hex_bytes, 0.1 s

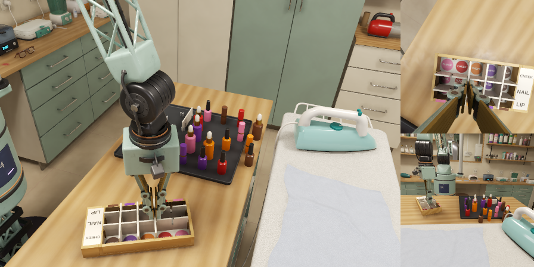R -89 663 578, 0 100 1, -99 0 -16, 3. Camera 729, 2 58 81, 100 -4 0

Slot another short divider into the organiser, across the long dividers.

804800816800800800FFF
